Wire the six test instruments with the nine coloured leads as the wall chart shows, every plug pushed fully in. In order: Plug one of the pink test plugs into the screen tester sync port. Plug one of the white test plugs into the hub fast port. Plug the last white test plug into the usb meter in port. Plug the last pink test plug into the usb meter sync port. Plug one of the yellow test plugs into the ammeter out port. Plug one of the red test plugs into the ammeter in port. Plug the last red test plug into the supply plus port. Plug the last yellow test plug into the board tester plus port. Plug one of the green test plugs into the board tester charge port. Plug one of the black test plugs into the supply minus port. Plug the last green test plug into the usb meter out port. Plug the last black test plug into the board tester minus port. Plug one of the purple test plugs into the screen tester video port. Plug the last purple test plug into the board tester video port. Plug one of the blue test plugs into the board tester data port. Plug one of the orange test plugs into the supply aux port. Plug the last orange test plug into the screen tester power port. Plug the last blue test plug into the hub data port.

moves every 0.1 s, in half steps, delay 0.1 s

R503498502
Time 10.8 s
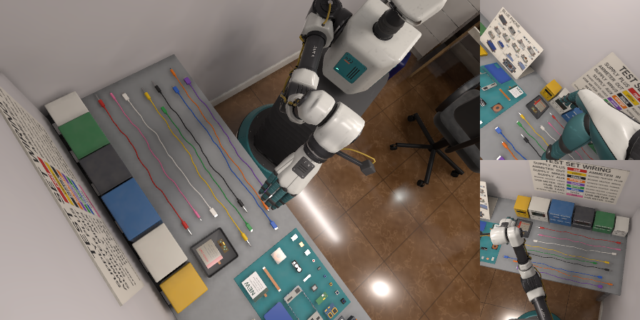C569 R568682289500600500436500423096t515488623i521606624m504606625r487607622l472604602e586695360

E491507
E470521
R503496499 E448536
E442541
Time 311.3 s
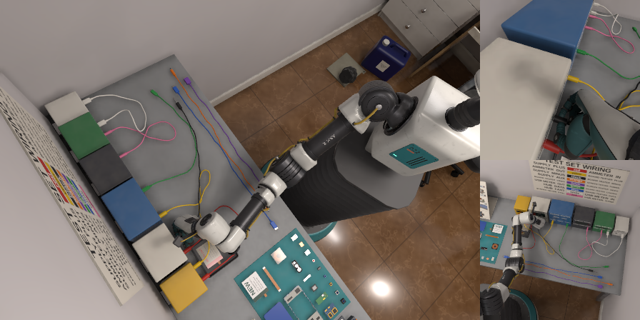C569 R503775260487584448446538575001t515535605i518558608m506545563r490543555l478542550e587730315

Rt500499500i500501500
R504498502t500497500i500503500
Rt500495500i500504500
R505496503
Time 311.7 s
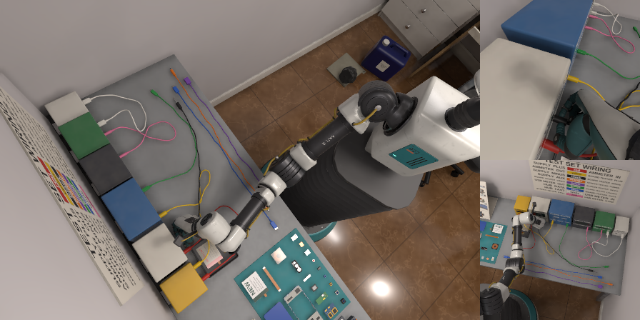C569 R503775260487584447446538575003t515534605i518560608m506545563r490543555l478542550e588731316

R513496509
R520498514t501500501i499502500m500499505r500498504l500498504
R516498512t502500501m500500506l500499503
Rm500500506r500498507l501498506
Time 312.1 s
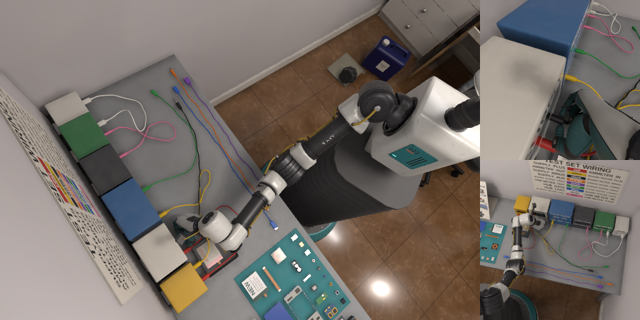C569 R505775261487584447446538575008t515530605i518563608m506545564r490543556l478541551e589733318

Rt502500500m500500506r500499504l501499502
Rt501505500i500495500m500499506r500499506l501499505
Ri501495500
Ri501495500
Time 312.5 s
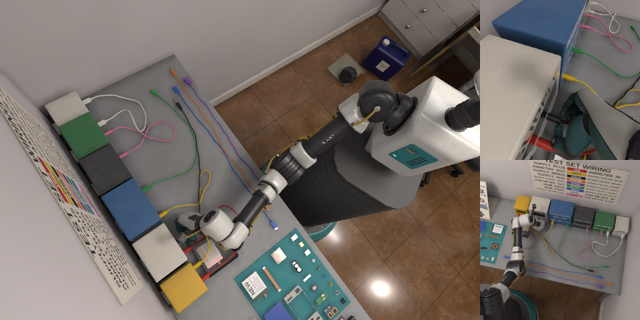C569 R506775262487584447446539575007t517531606i518563608m506544573r490540563l479539556e589734319

Rt501498500i501494500
Ri500499500
Rt501505497i501494496m500500498r500500499l500500499
Rt501514493i502489492m500500497r500500497l500500497
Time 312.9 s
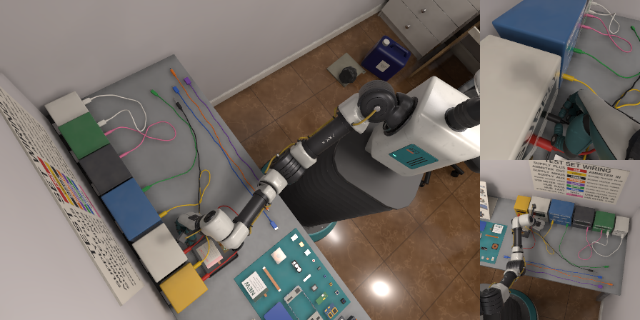C569 R506775262487584447446538575004t518531607i519558609m506543574r490540566l479539559e589734319

Rt502516492i503487491m500500497
Ri503486492m500500497r500500497l501501497
Rt502515492m500500497r500500497l501501498
Rt502515492i503485492m500500497l501501498
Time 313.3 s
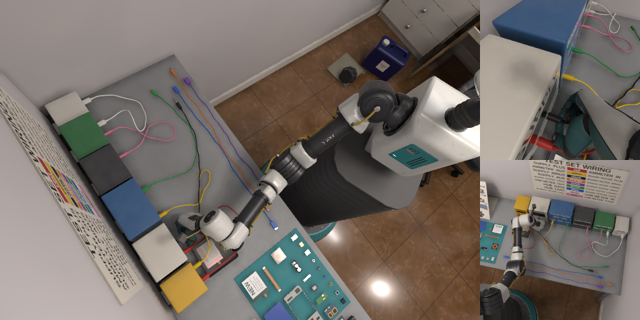C569 R506775262487584447446539575001t518534605i519557607m506544571r490540563l479540556e589734319

R501496498t502516491i503485491m500500497r500500497l500500498
R499494497m500500497l500500498
R498494495t502517490i503484489m500500497r500501497l500500498
R497492492m500500497l500501498
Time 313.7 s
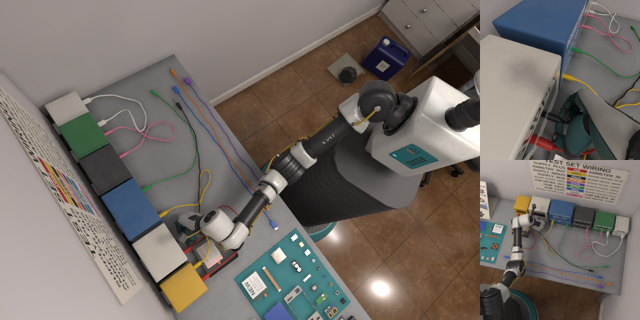C569 R506775262487584447446538575001t517535606i519557608m506544567r490540559l479540553e589734319

R498492490r500501498
R497490487i503483489m500501498r500501498
R494490490
R492490494
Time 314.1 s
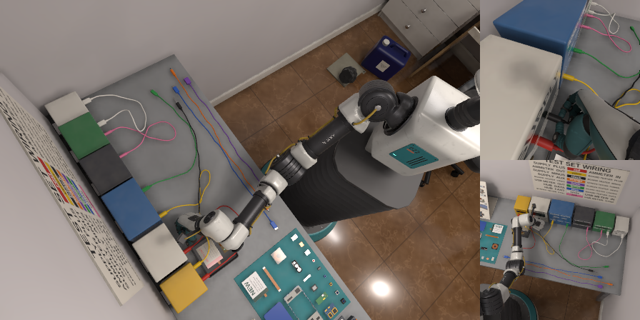C569 R506775262487584448446538575000t517535605i519557608m506544564r490541557l479541551e589733318

R494490490t504516491r499502499
R495490487
R493490488
R489490490497498501500
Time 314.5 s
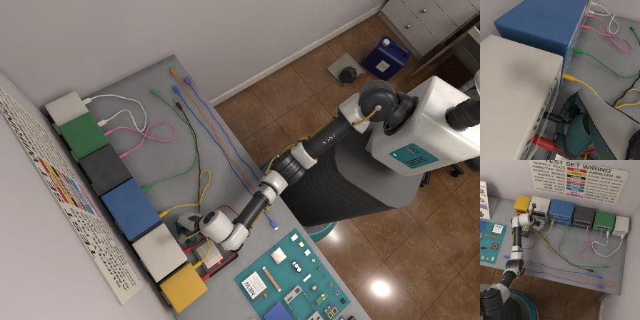C569 R506775262487584448446538575001t516535605i518558608m506545563r490543556l478541551e589733318

R491490487
R493490483
R489490486
R487490487
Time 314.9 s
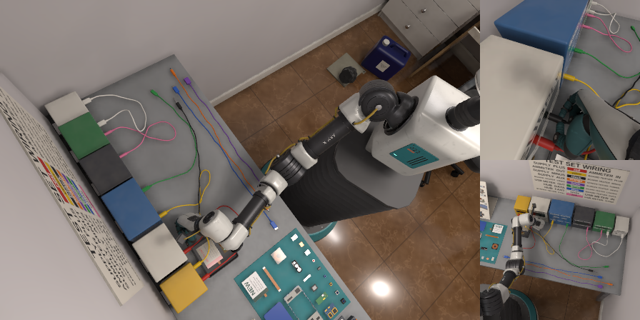C569 R506775262487584448446539575001t516536605i518558608m506545563r490543556l478541551e589732317

R487490485
R489490481
hold
R488490483
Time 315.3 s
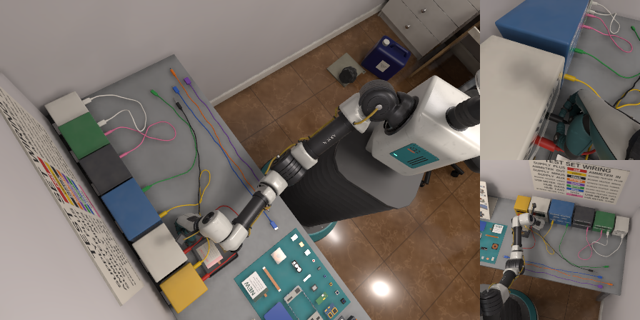C569 R505775261487584448446539575001t515536605i518558608m506545563r490543556l478541551e588732317

R487490485
hold
hold
R495494493t503508496i502491495
R500496500t501500500i500499500
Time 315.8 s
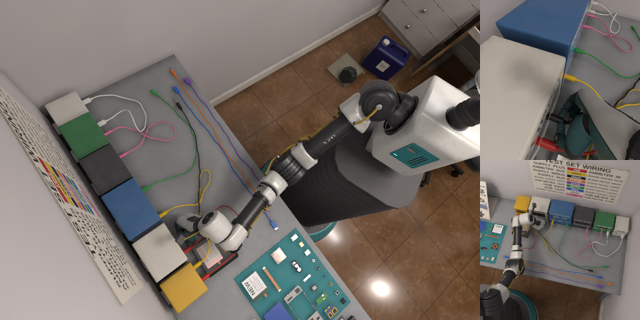C569 R505775261487584447446539575001t514536605i518558608m506545563r490543556l478541551e588732317

R500496500t500498501i500502500
R500498500t500496501i500504500
Rt500496501i500503500
hold
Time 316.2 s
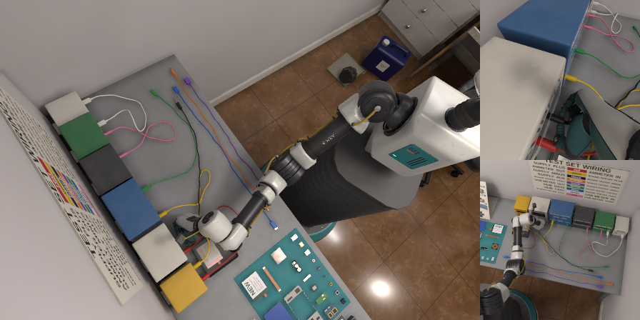C569 R505775261487584447446539574005t514532606i518561608m506545563r490543556l478541551e588733318

Rt500498499
Rt501500499i499502499m500499504r500498504l500499502
R504496502t502500500m500500506r500499503l500498505
Rt503500501i500501500m500500506r500498507
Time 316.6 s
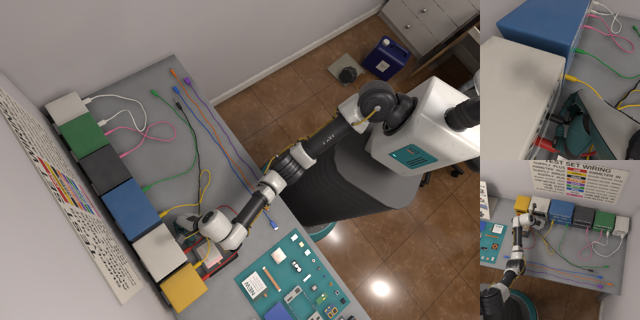C569 R505775261487584447446539574008t515530605i518563608m506544565r490542558l478541552e588733318

Rm500500506r500500504
R508486506504500502500m500499505r500500504l501500502
R515470514508500506500r500500502
R519464520516500512500m500500502r500500502l501500502
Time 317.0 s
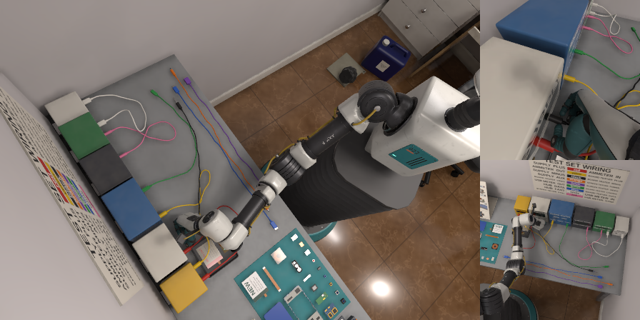C569 R505774262487585448445537575008t517530606i518564608m506543573r490541563l478539557e589733318

R516472521524500519500l500500502
R513482524530500521500r500500501
R512484526531500522500r500499501l500500501
R505484545528500520500
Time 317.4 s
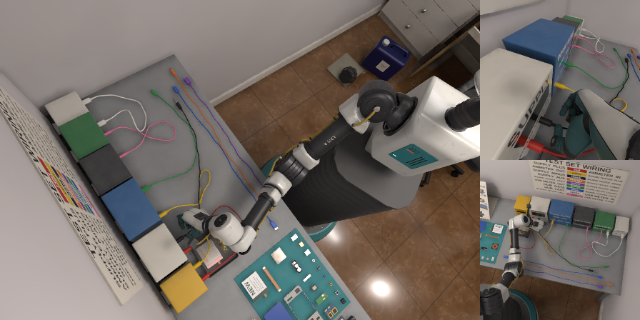C569 R508770267476590463442517580008t517530606i518564608m506543574r490541565l478539559e593736318

R495484569522500518500r500499501
R483484592513500513500t500498500i499502500
R477486600
R477488591
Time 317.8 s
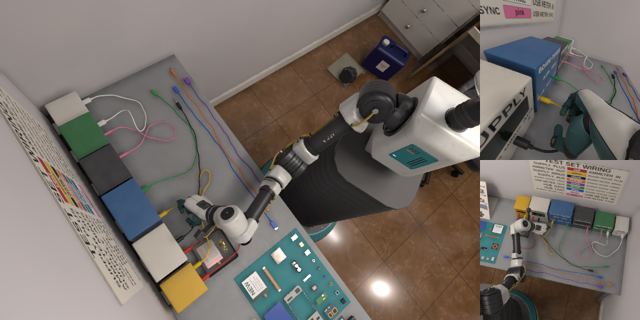C569 R505767282466591475441500581010t517529606i518565608m506544574r490540566l478539559e595740326

R482490572
R491492545
hold
hold
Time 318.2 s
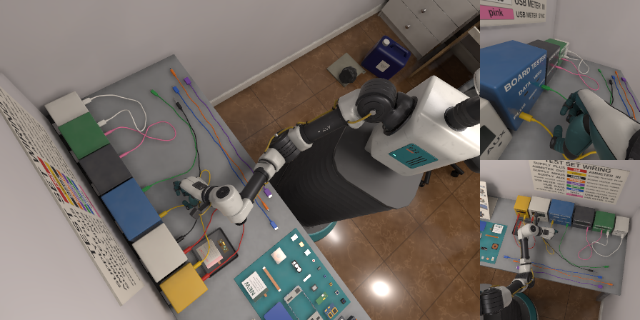C569 R502766295466591475441500581011t517528606i517566608m506544574r490540566l478539559e591742340

hold
R502496501
hold
hold
B503497496
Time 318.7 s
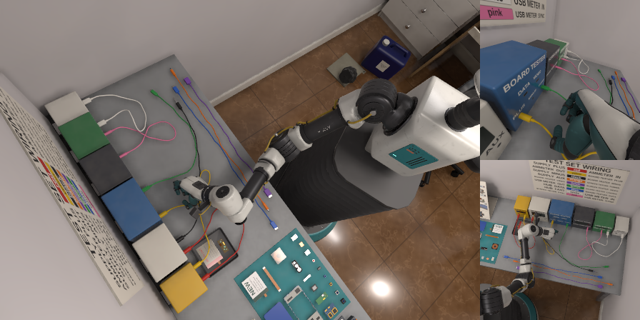C569 R502766295466591475441500581011t517528606i517566608m506544574r490540566l478539559e590742340

B512489486
B522479474
B529472465
B531471463
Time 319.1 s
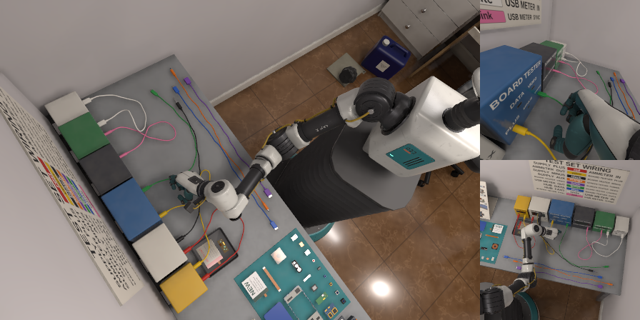C569 R495765301464590476444500583011t517528606i517566608m506544574r490540566l478539559e584742342

B526476469
B515486481
hold
hold
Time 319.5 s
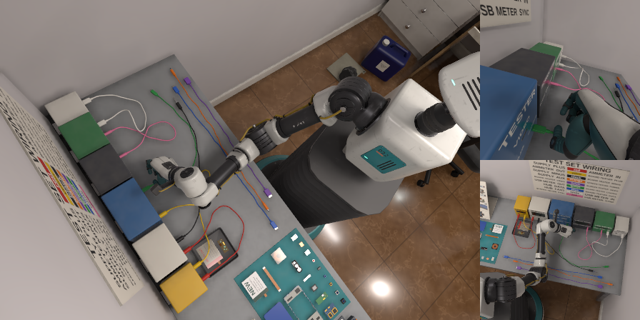C569 R476768312464591480452501588011t517528606i517566608m506544574r490540566l478539559e571742347

hold
hold
hold
hold
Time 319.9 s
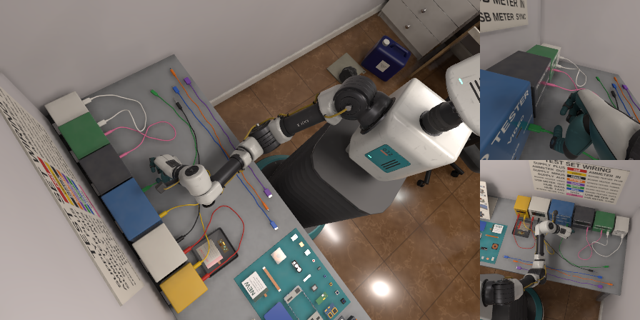C569 R479765313463591480452500588011t517528606i517566608m506544574r490540566l478539559e572742347

hold
hold
hold
hold
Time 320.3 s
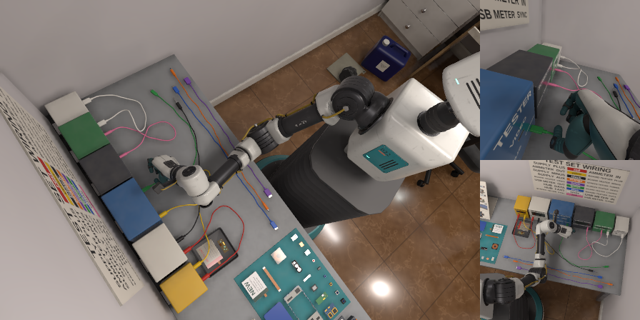C569 R478766313463591480452500588011t517528606i517566608m506544574r490540566l478539559e572742347

hold
R500498536500512500500
R498498573500522500500
R498498599500530500500
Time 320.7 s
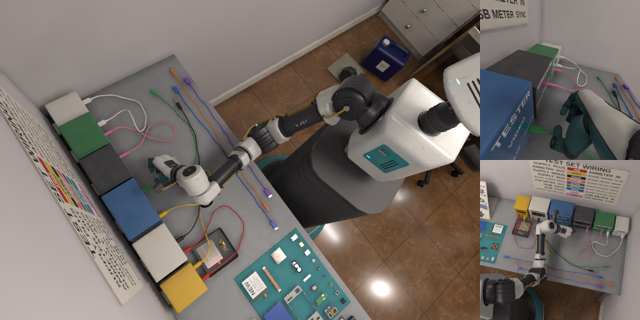C569 R478766315463591480454500589011t517528606i517566608m506544574r490540566l478539559e571742348

R499498603500532500500
R500498606500534500500
R498498605500534500500
R497498607500534500500
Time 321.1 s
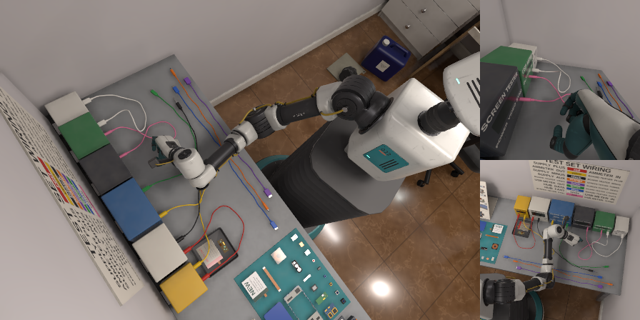C569 R477767335459591489474500597011t517528606i517566608m506544574r490540566l478539559e568739362

R498498605502534501500
R497498607502534501500
R498498605500534500500
R497498607500534500500
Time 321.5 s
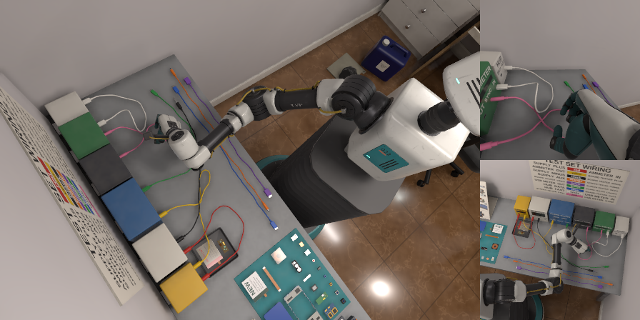C569 R476767357457590499497500600011t517528606i517566608m506544574r490540566l478539559e564732376

R497498607501534498500
R497502607501534498500
R499506603500534500500
R499518597500530500500
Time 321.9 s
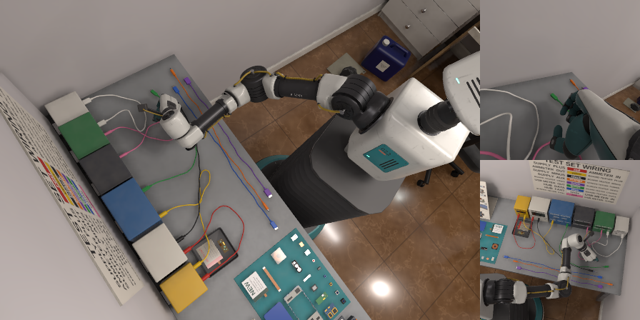C569 R475768379459591508521500598011t517528606i517566608m506544574r490540566l478539559e561722388

R498528588500528500500
R500534570501522498500
R501530547502516501500
R502518524502508501500
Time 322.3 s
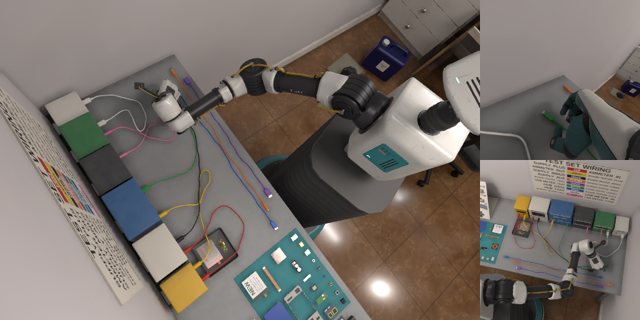C569 R474774397461591516539501592011t517528606i517566608m506544574r490540566l478539559e559719390

R504506508
R504496501
hold
hold
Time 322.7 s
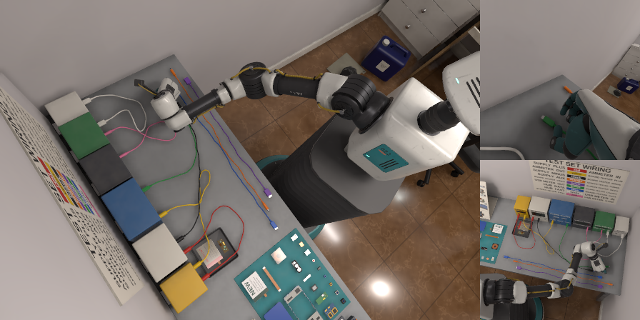C569 R474777400462591518543500590011t517528606i517566608m506544574r490540566l478539559e560720388

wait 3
R501494498
hold
R503496499
hold
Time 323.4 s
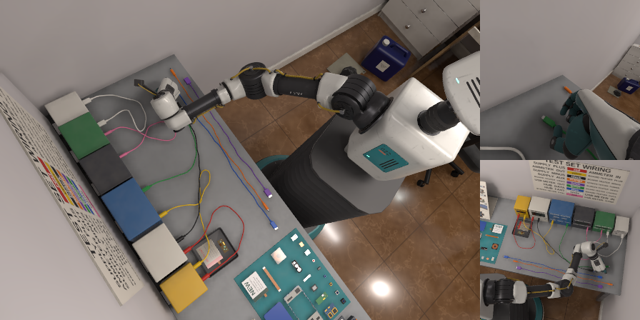C569 R474777400462591518542500591011t517528606i517566608m506544574r490540566l478539559e559720388

hold
R492504504500510500500
R484512509500520500500
R480518510500524500500
R488520504500518500500
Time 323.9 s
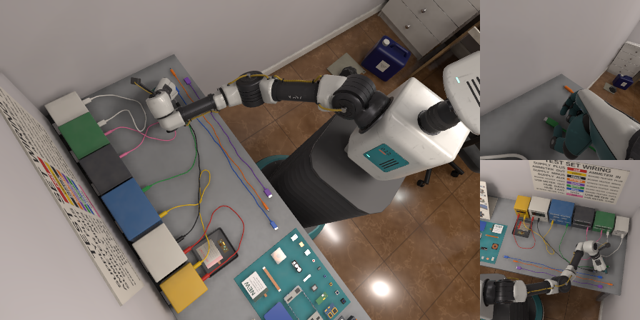C569 R472779402464591521550500587011t517528606i517566608m506544574r490540566l478539559e557722381

R498522499
R504522499
R506518502
R504510499
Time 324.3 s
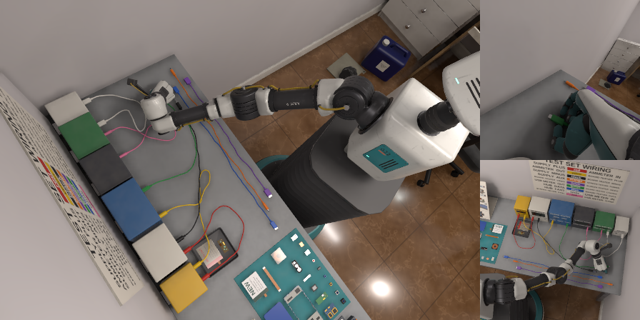C569 R470784402465591523555500584011t517528606i517566608m506544574r490540566l478539559e553722368

R505504498
hold
Rt500502501i500498501
Rt500504501i501495501
hold
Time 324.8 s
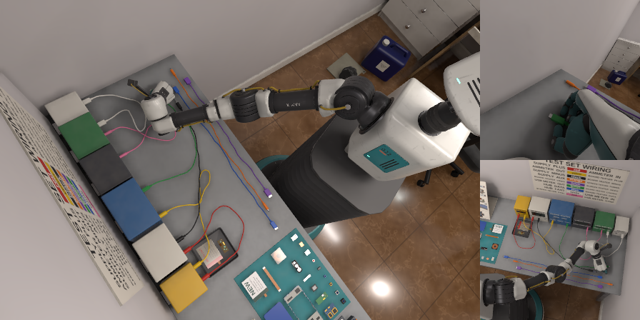C569 R470784402465591523555500584011t518529606i517566608m506544574r490540566l478539559e552722366

Rt500504500i501495500
Ri500495500
Ri500495500
Rt499497500i500495500
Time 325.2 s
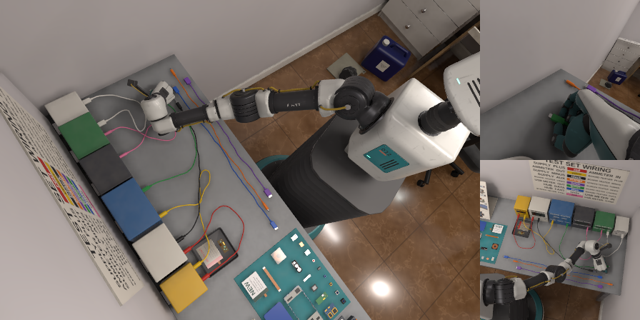C569 R470784402465591523555500584004t518533606i519560608m506544574r490540566l478539559e552722366

Rt500503498i501496498m500500499r500500499
Rt501510495i502491495m500500497r500500497l501500498
R505502498t502518491i503487491
Ri502486491m500500497r500500497l501500497
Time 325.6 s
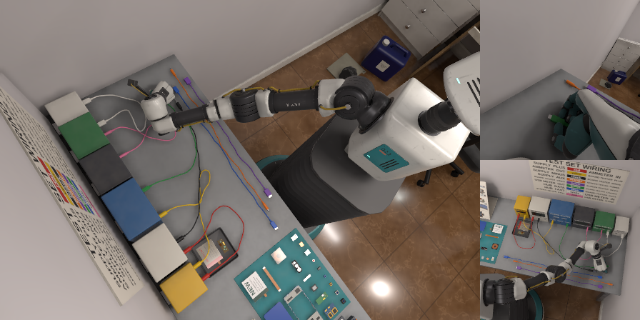C569 R470785402465591523555500584002t519533605i519557607m506544573r490540565l479539559e552722366

Rt501518491i503484491m500500497r500500497
Rm500500497l501500498
Rm500500497r500500497l500500498
Rt501518490i503483490m500500497l500500498
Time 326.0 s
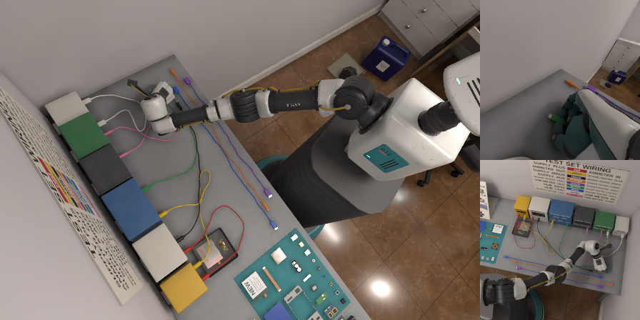C569 R470784402465591523555500584002t519534606i519558607m506544569r490540561l479539556e552722366

hold
R507494498m500500497r500501497l500501498
R505466498500496500500
R502434494500492500500
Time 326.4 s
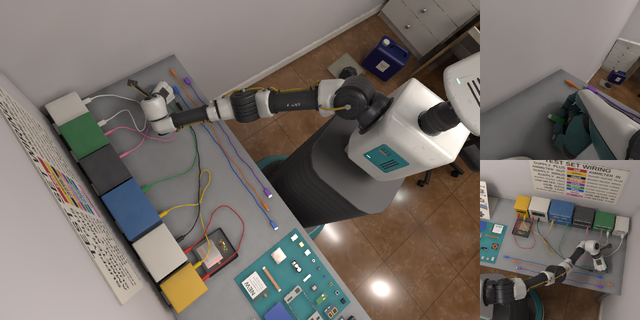C569 R470784402465591523555500584001t519534606i519557608m506544566r490540559l479540553e552722366

R498410487499484502500t501516491i502485490m500501498r500501499l500501499
R500406477499478502500t502517489i503483488l500501499
R497428465500468500500r500501499l500501499
R493458458501464498500r499501499
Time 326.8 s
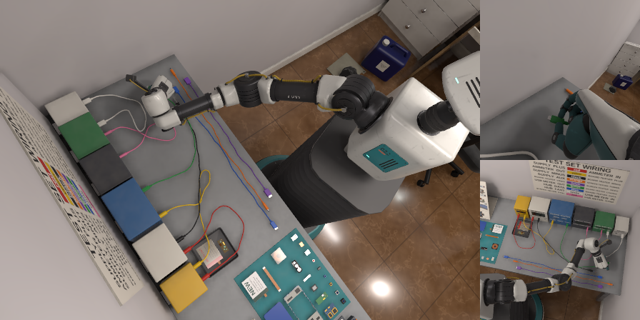C569 R469770400462590520547500588002t518534606i519557608m506545563r490541557l478541552e555719382

R490482454499462497500r499502499
R488488454500462500500t502514492i503487491
R490490454500460500500t501509495i502491494m500501499r500501499l500501499
R491492453500460500500t501508496i502492495
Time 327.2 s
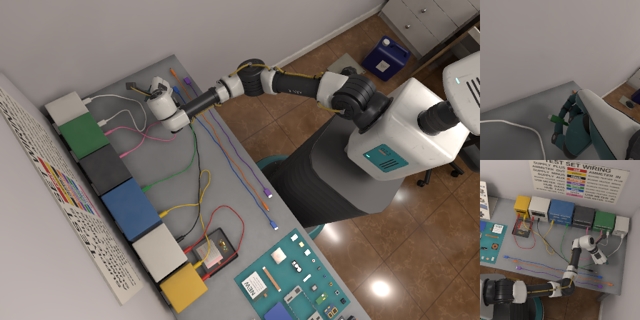C569 R467765391459591510523500597002t518534606i518557608m506545563r490543556l478542551e557716389

R490490454500460500500
R488490454500462500500m500500501
R488492454500462500500
R488494454498462499500
